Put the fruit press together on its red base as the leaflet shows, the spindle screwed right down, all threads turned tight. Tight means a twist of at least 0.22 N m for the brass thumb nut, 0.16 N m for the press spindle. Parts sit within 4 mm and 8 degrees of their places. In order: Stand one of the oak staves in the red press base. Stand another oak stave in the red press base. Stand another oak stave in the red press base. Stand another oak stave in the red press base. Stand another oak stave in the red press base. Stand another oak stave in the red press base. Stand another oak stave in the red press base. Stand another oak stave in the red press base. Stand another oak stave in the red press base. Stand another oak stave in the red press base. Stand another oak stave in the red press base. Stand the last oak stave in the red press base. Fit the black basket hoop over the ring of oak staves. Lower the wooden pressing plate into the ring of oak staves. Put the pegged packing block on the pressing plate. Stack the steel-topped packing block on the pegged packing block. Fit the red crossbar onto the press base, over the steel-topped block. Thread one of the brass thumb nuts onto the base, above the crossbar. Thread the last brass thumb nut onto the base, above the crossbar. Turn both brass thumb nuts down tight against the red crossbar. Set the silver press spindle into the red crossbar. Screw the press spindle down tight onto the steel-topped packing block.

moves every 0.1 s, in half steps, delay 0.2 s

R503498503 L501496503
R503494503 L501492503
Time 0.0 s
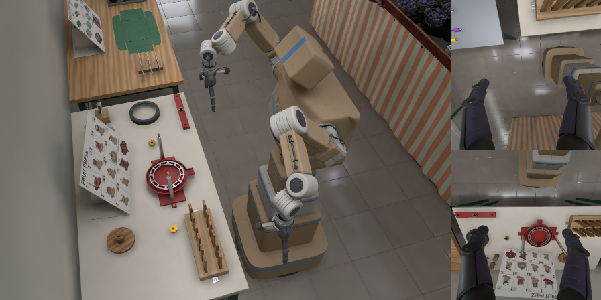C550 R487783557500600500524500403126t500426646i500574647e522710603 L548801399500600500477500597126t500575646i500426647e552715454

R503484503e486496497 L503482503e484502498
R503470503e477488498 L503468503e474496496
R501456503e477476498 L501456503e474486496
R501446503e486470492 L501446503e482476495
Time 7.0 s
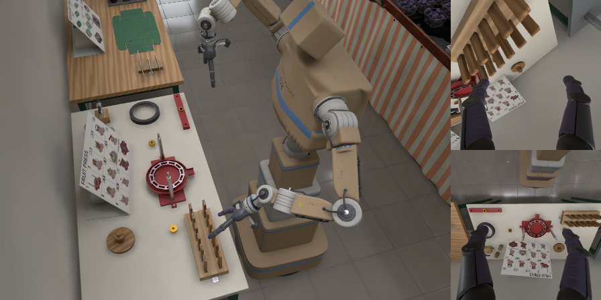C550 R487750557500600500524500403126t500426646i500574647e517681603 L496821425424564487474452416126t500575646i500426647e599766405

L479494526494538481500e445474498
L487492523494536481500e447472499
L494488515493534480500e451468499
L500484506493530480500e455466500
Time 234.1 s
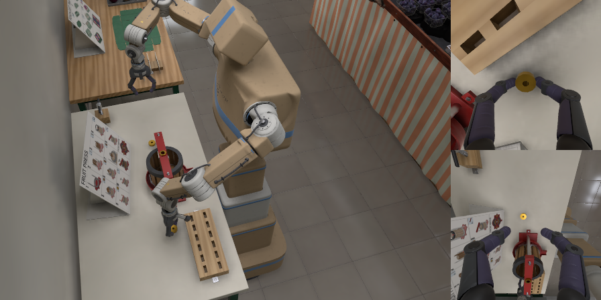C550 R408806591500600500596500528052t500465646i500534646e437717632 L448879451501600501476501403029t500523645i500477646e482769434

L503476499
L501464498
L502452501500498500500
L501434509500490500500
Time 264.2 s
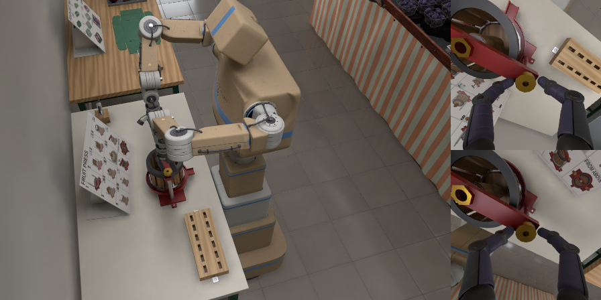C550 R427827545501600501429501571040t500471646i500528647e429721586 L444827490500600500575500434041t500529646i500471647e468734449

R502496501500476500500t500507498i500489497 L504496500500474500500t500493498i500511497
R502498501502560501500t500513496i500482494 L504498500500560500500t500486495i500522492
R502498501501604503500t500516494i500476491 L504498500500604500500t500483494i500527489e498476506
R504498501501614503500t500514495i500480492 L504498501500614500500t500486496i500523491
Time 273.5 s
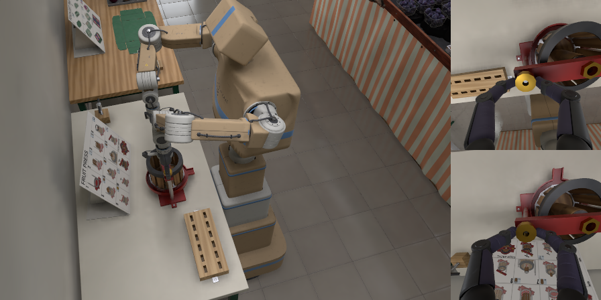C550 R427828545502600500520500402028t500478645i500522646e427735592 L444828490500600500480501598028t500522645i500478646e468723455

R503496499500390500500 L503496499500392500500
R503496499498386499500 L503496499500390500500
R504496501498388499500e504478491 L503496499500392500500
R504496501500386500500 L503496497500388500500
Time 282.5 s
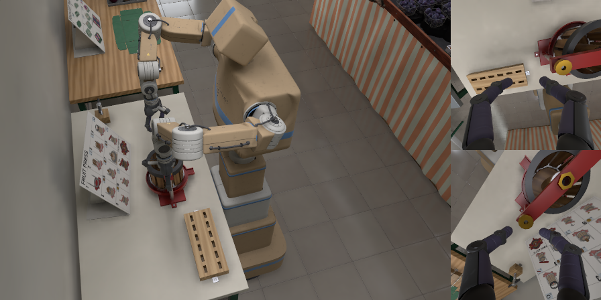C550 R427816545501600501446501416046t500468646i500531646e428723593 L448816468500600500483500599046t500532645i500469646e477715433

L512490464498460499500
L509490465498462499500
L509490465500462500500
L511490466500462500500
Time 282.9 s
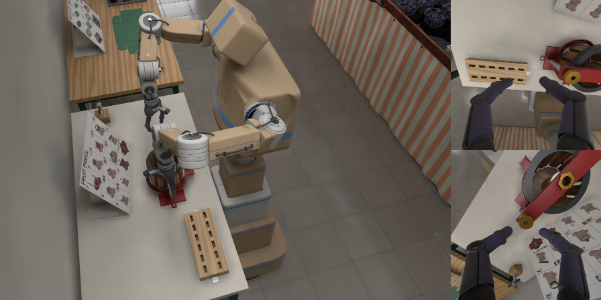C550 R427816545501600501446501416046t500468646i500531646e428723593 L450814461500600500460500592046t500532645i500469646e481715426

L511490466500462500500e516496480
L511490466500462500500
L509488465500460500500
L511490466498462499500
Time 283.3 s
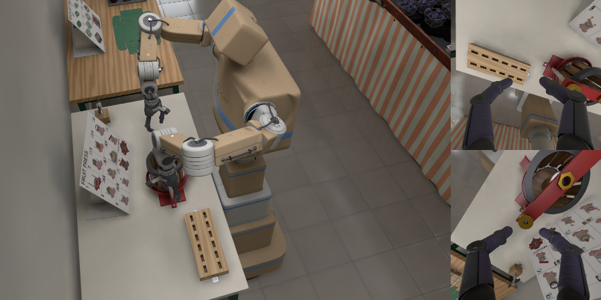C550 R427815545501600501446501416046t500468646i500531646e428723593 L452813453500600500434500575046t500532645i500469646e485715420

L511490466498462499500
L512490464498462499500
L509490465500462500500
L509490465500462500500
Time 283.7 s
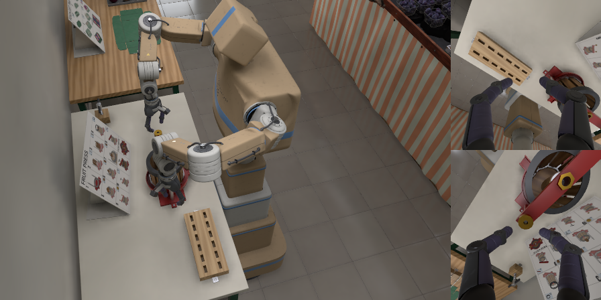C550 R427816545501600501446501416046t500468646i500531646e428723593 L454811445500600500415500553046t500532645i500469646e490715415

L511488466500462500500
L510488468498462499500
L509490465498460499500
L508490467500462500500
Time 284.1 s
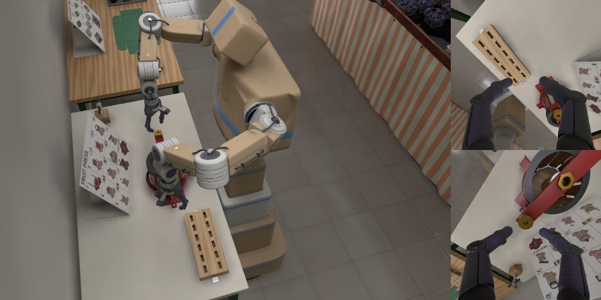C550 R427815545501600501446501416046t500468646i500531646e428723593 L455809438500600501404500528046t500532645i500469646e495715410

L509490465499462502500
L511488466497462501500
L510488468498462499500
L509490471500464500500e514496492
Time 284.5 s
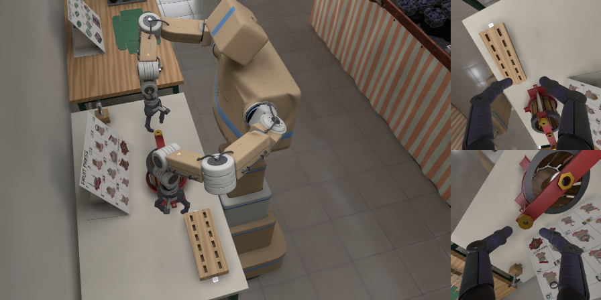C550 R427815545501600501446501416046t500468646i500531646e428723593 L457808430500600501400500500046t500532645i500469646e500716406

L508492473500470500500
L506494485500482500500
hold
L503496503
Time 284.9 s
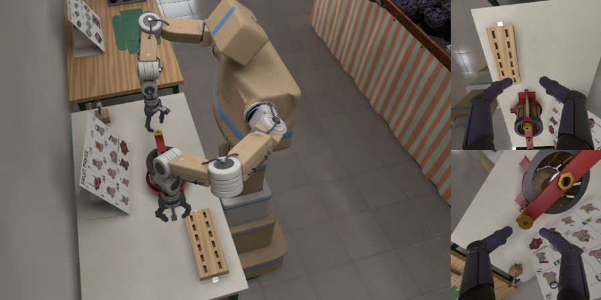C550 R427815545501600501446501416046t500468646i500531646e428722593 L458806423500600500403500474046t500532645i500469646e504715403

hold
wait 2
L502498505
R500498504 L502498507
hold
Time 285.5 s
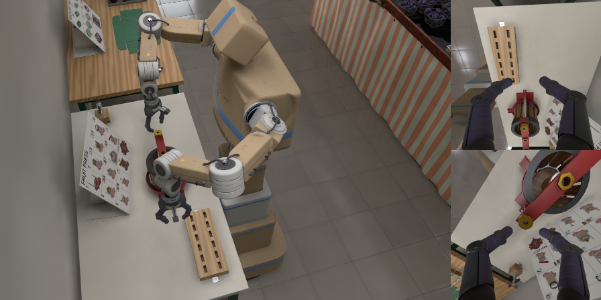C550 R427815545501600501446501416046t500468646i500531646e428722593 L459806422500600501404500471046t500532645i500469646e505715403

hold
hold
R503498503
B498497506
L501496503 B495493516
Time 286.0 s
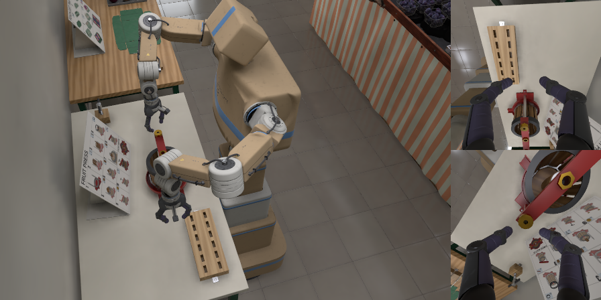C550 R427816545501600501446501416046t500468646i500531646e428723593 L459806423500600501404500472046t500532645i500469646e505716403

B490487528
B486481540
B483476551
B481472560
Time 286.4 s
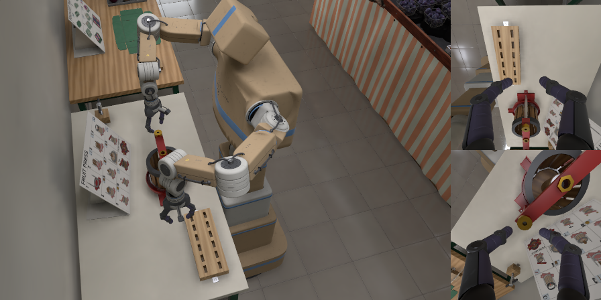C550 R428816544501600501450501414046t500469646i500531646e427723592 L464806423500600501405501468046t500532645i500469646e511715406

B479469566
B476465573
B474462579
B475462580
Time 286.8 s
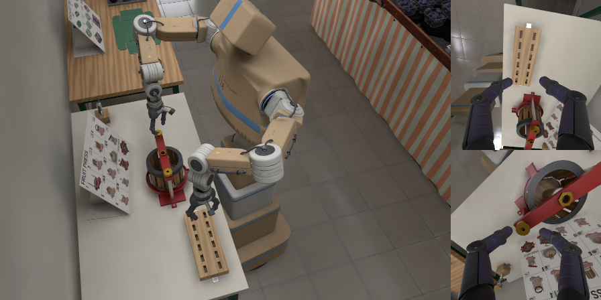C550 R431815541501600501465501406046t500469646i500531646e422723588 L487806428500600501412500452046t500532645i500469646e536715418

B474461582
B474461581
B475463578
L500496504 B478466571
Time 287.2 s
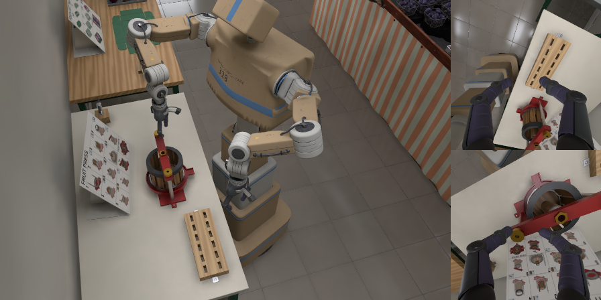C550 R436815538501600501484501401046t500469646i500531646e417723582 L514806439500600501423500436046t500532645i500469646e567715443

B479469564
B481473556
B484478547
B488483537
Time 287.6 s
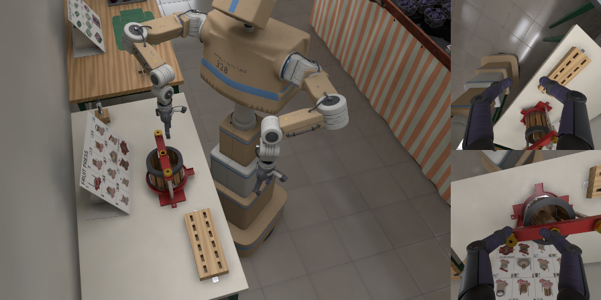C550 R442816536500600501509501400046t500469646i500531646e414723574 L542806458500600501441500419046t500532645i500469646e590716471

B492488525
B496494513
hold
hold
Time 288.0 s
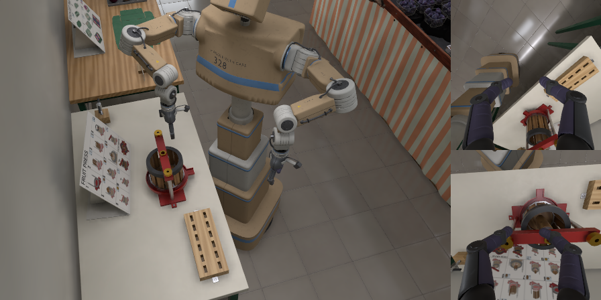C550 R445816536500600501520501402046t500469646i500531646e412723571 L553806470500600500451500413046t500532645i500469646e599716488

hold
hold
hold
hold
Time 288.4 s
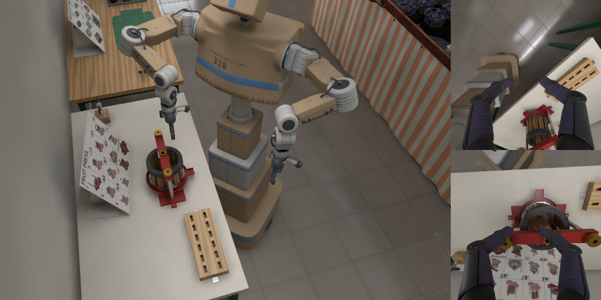C550 R445816535500600501521501402046t500469646i500531646e412723570 L553806470500600501451500413046t500532645i500469646e600716489

hold
R496498505
R485498516500492500500
R468498528500484500500
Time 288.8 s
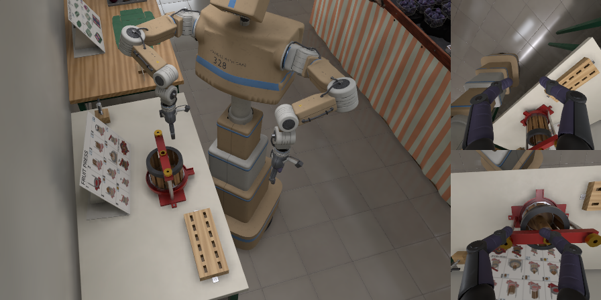C550 R445816536500600501520501402046t500469646i500531646e412723570 L553806470500600500451500413046t500532645i500469646e600715489

R447498544500476500500
R430498559498468499500
R421498566498464499500
R415498571500462500500e448492581
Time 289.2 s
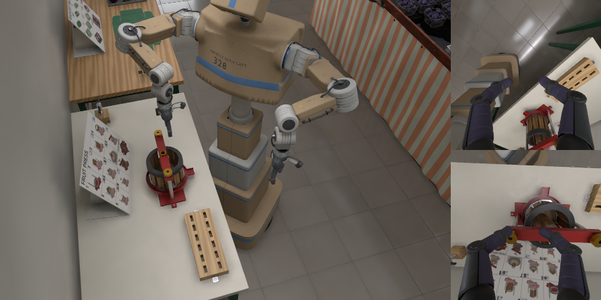C550 R441816539500600501528501404046t500469646i500531646e407722576 L554806470500600501451500413046t500532645i500469646e600715489

R415498571500460500500
R419498568500460500500
R419500568500460500500
R417500567500460500500
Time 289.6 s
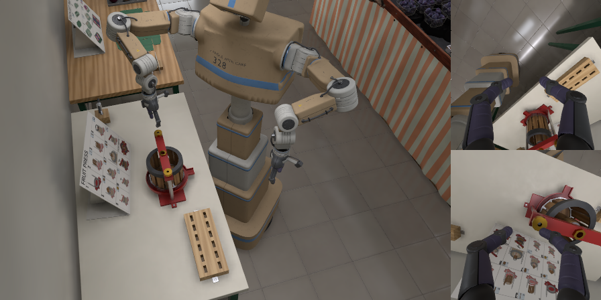C550 R422816554501600500555500417046t500469646i500531646e395721594 L553806470500600501451500413046t500532645i500469646e600715489

R416504569501460503500
R416508569501458503500e487506579
R419514568499458502500
R419516568500458500500
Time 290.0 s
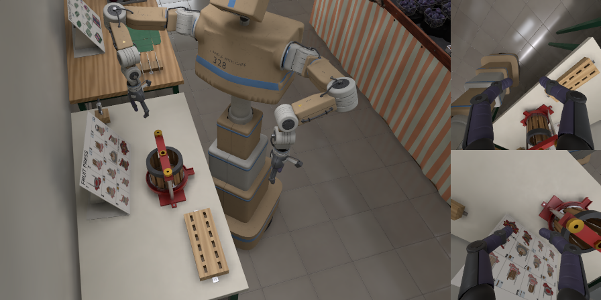C550 R404816568501600500576499436046t500469646i500531646e388723613 L553806470500600501451500413046t500532645i500469646e600715489

R421520566502460501500
R421524566501458503500
R423528563499458502500e501534548
R422532564499458502500e502536539
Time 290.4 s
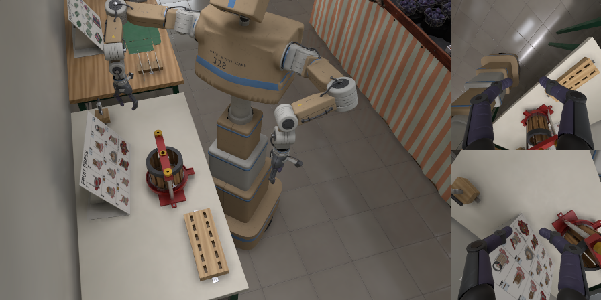C550 R389820580501600500590499457046t500469646i500531646e387727629 L553806470500600501451500413046t500532645i500469646e600716489

R424536565499460502500e503530527
R422540564499460502500e501524513
R423540563501458503500e500522500
R423538561500458504500e497522490
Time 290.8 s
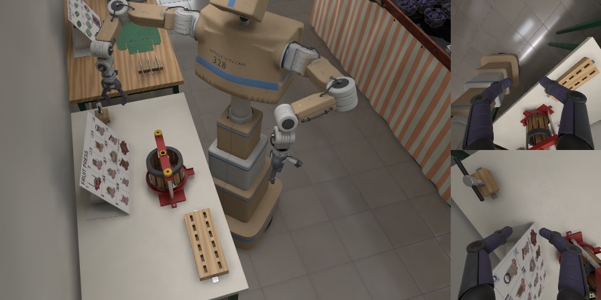C550 R372826593502600500599498485046t500469646i500531646e388733639 L553806470500600500451500413046t500532645i500469646e600715488

R424538559499458504500e496524481
R426540560499460502500e498528467
R429538557499462502500
R438534549499464502500
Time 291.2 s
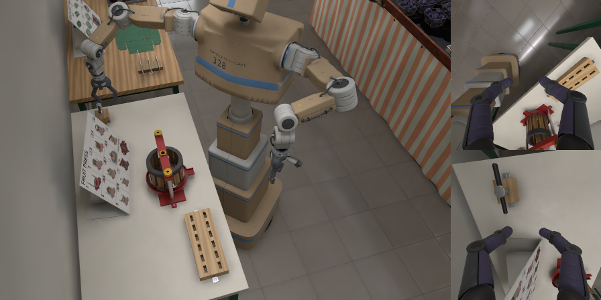C550 R353836607501600500598499517046t500469646i500531646e388738638 L553806470500600500451500413046t500532645i500469646e600715489

R454524536499472502500
R470514523501482503500
R485506511501490503500
hold
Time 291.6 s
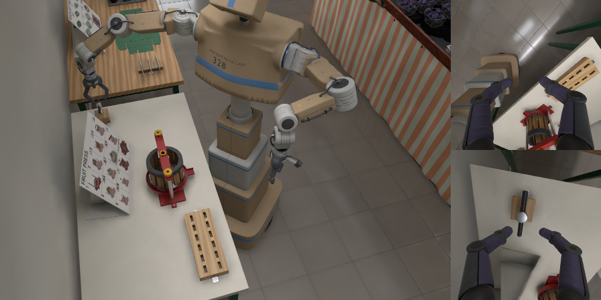C550 R340844618502600500591499541046t500469646i500531646e387745629 L553806470500600500451500413046t500532645i500469646e600716489

R504496501499500502500
hold
hold
hold
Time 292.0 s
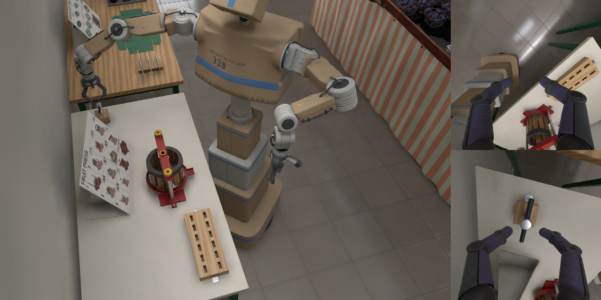C550 R338845619501600500589499545046t500469646i500531646e387748626 L553806470500600500451500413046t500532645i500469646e600716489

hold
R506496500
R509494499
hold
hold
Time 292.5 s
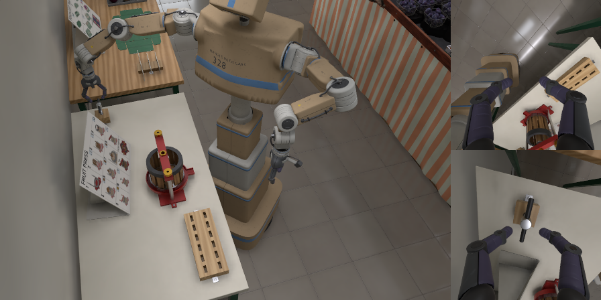C550 R338845619500600500590500544046t500469646i500531646e387747627 L553806470500600500451500413046t500532645i500469646e600716489

hold
R503508499t500501500
R503518497t500508498i500490498
R504528500t500503500i500497501
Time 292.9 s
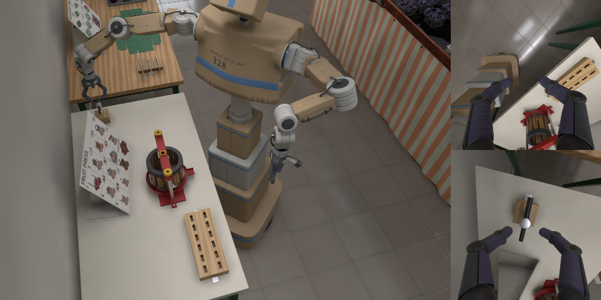C550 R338845619500600500590500544046t500469646i500531646e387747627 L553806470500600500451500413046t500532645i500469646e600716489

R504532500t500509498i500487498
R504528501t500498501i500502501
R503520499t500504501i500496501
R503514499t500503501i500498501
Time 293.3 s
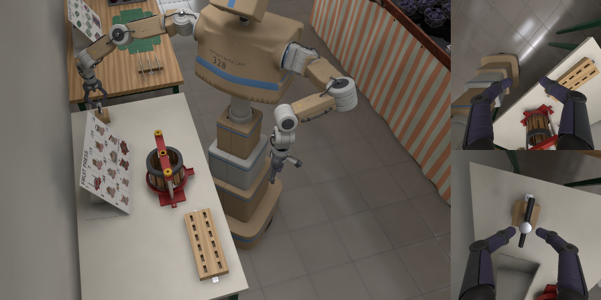C550 R338852619501600500590499544030t500476645i500523645e388752624 L553806470500600500451500413046t500532645i500469646e600716489

R504512501t500505500
R504508501t500506500i500495500
R504502501t500505500i500495500
R504498501t500502500i500498500
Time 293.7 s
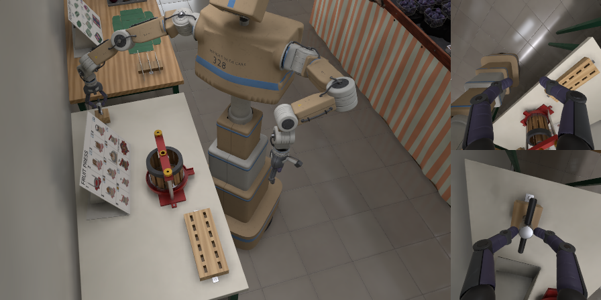C550 R338856619501600500590499544025t500479646i500521647e390757621 L553806470500600500451500413046t500532645i500469646e600716489

Rt500510496i500484494
R504498501t500521490i500469484
Rt500529484i500459475
Ri500460476
R504494501i500460476
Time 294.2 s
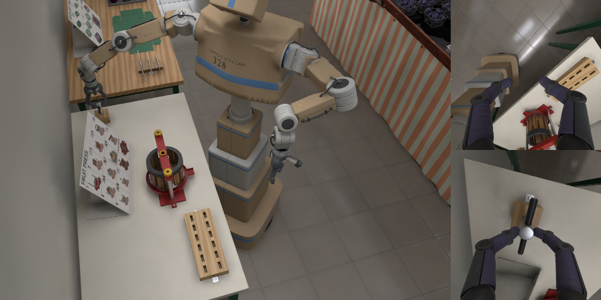C550 R338856618500600500590500544019t500482646i500518646e390758621 L553806470500600500451500413046t500532645i500469646e600716489

R504486501t500522490i500466483
R504474501t500516494i500474489
R504458500t500515494i500476490
R507444498t500518492i500472487
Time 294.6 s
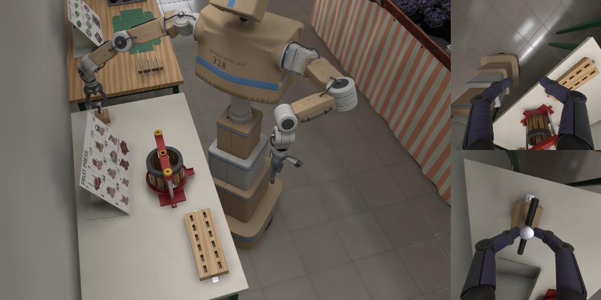C550 R338856619500600500590499544018t500483645i500518646e390758621 L553806470500600500451500413046t500532645i500469646e600716489

R510422495500498500500t500522490i500468484
R519408488500496500500t500524488i500464481
R541418464501488498500t500527486i500461477
R563434441501480498500t500528485i500460476
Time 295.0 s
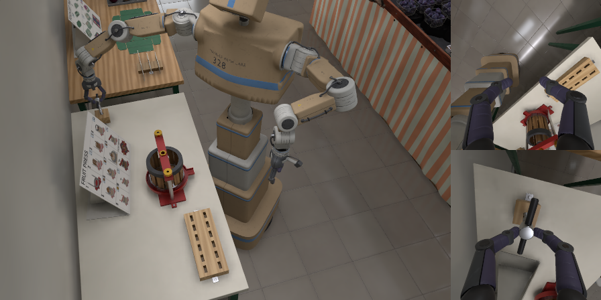C550 R338845618500600500589500545019t500483646i500518646e387747627 L553806470500600500451500413046t500532645i500469646e600716489

R576448424500476500500
R579460421500474500500
R581466417499474497500
R581466417499474497500
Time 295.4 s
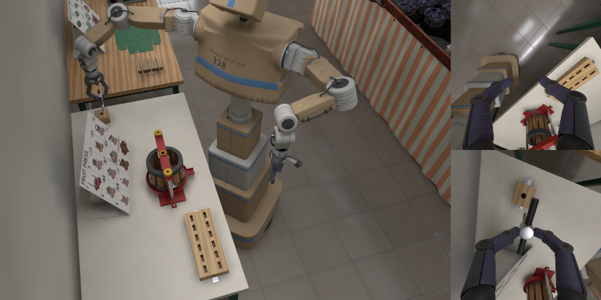C550 R347833609500600500584500554018t500483645i500518646e387737637 L553806470500600500451500413046t500532645i500469646e600716489

R583466418499474497500
R583466418501474498500
R583464418501474498500
R583464418498474499500
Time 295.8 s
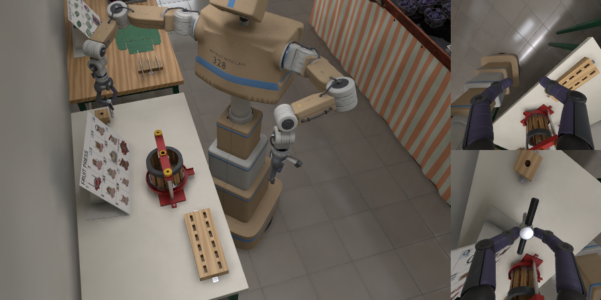C550 R363826592500600500573500568018t500483645i500518646e387734634 L553806470500600501451500413046t500532645i500469646e600716489

R583464418498474499500e502472426
R579466421501474498500e506466417
R580464419501474498500e512464413
R579466421501474498500e518464413
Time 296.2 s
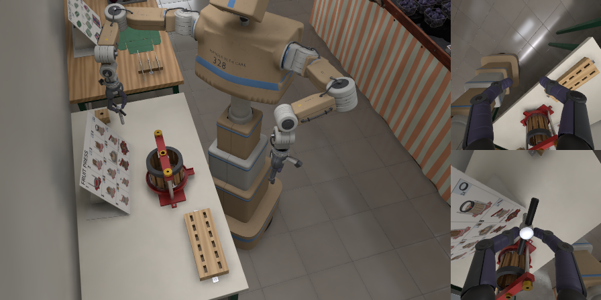C550 R382819573500600500557500582018t500483645i500518646e387730623 L553806470500600500451500413046t500532645i500469646e600715489

R580464419498474499500e525464411
R580464419498474499500e532470411
R582466420498474499500e539478410
R579466421500474500500e549468410
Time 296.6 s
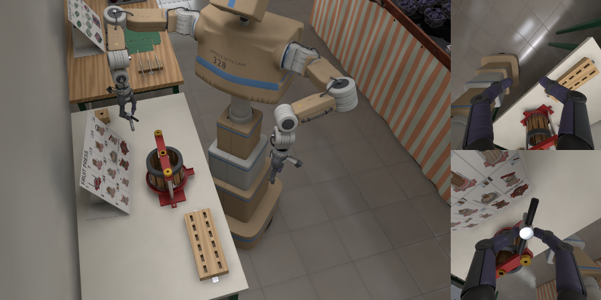C550 R398813556500600500540500592018t500483645i500518646e390723605 L553806470500600500451500413046t500532645i500469646e600715488

R579466421500474500500e559462411
R577464420500474500500e564470415
R579464421499474497500e569480419
R576466424498474499500e573484425
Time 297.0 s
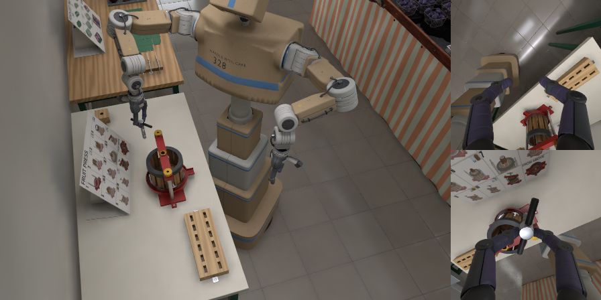C550 R412807541500600500524500597018t500483645i500518646e400716587 L553806470500600500451500413046t500532645i500469646e600716489

R569470430498476499500e575490432
R559476441498480499500e568496445
R539496466498488499500e547504462
R518514486498494499500
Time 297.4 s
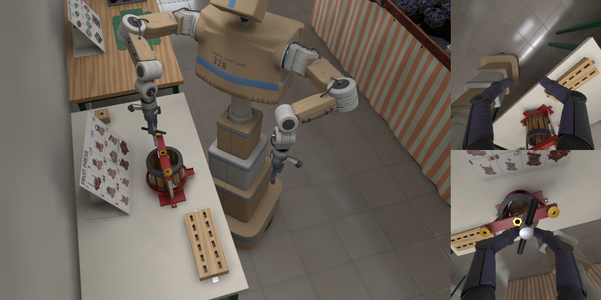C550 R429801524500600501505499600018t500483645i500518646e415712571 L553806470500600500451500413046t500532645i500469646e600715489

R503514499
R497504503
hold
hold
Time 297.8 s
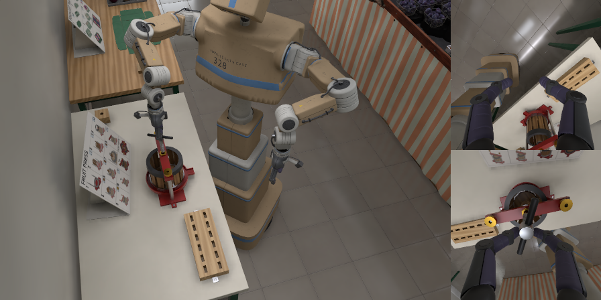C550 R436801517500600500497500600018t500483645i500518646e421713567 L554806470500600501451500413046t500532645i500469646e600715489

hold
R500496504
R498496506
R497498507
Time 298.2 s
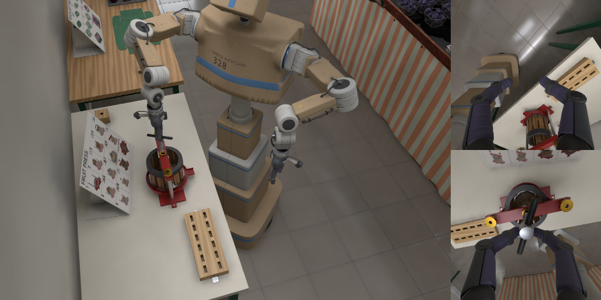C550 R436802517501600500498500600018t500483645i500518646e421713567 L554806470500600501451500413046t500532645i500469646e600715489

R497498507
hold
hold
R500498504501500503500
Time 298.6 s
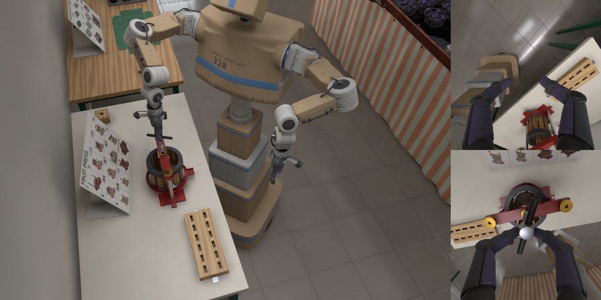C550 R436802517501600500498500600018t500483645i500518646e420713567 L553806470500600501451500413046t500532645i500469646e600715489

R500500504
R500504504
R499510504
R499512504
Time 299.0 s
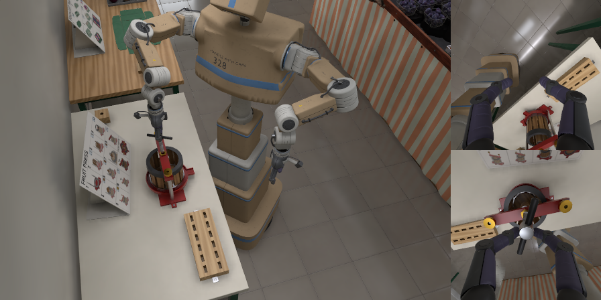C550 R436802517499600501498499600018t500483645i500518646e421714567 L553806470500600501451500413046t500532645i500469646e600715489

R499510504
R500504504
hold
hold
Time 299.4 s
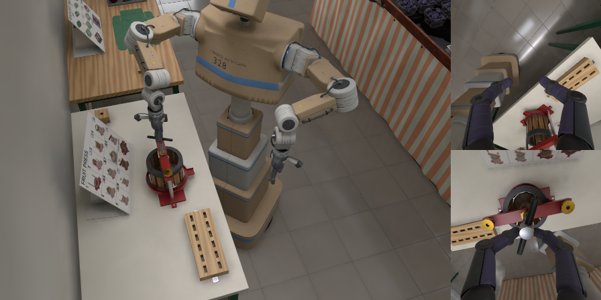C550 R436805517500600501498499600018t500483645i500518646e421715566 L553806470500600501451500413046t500532645i500469646e600715489

hold
R496500505499546502500
R496500505497592501500e499512497
R495500507498614499500
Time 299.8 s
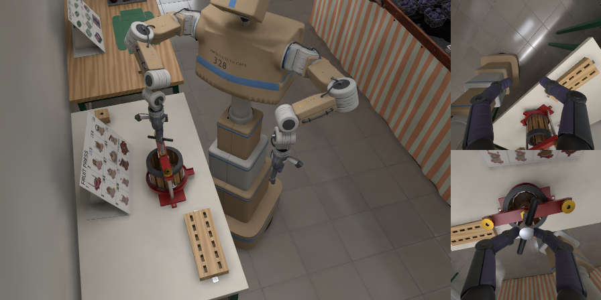C550 R436805517500600501497499600018t500483645i500518646e421715566 L553806470500600501451500413046t500532645i500469646e600715489

R495498507500616500500e501506498
R496498509500618500500e503500497
R496498509499620502500e505496498
R498498510500620500500e503500499
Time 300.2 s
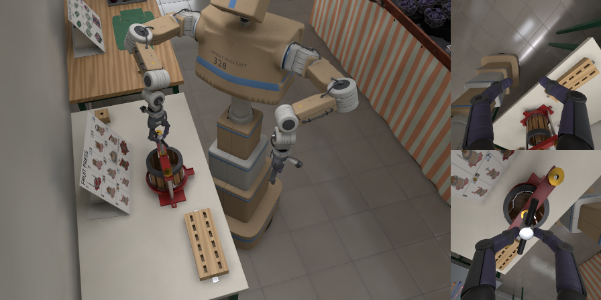C550 R436805517500600500571500570018t500483645i500518646e420717566 L553806470500600501451500413046t500532645i500469646e600715489

R500498511500618500500e503504497
R500498511500616500500e503504497
R502500511500610500500t500521490i500468484e501506498
R503496510500572500500t500507497i500488496
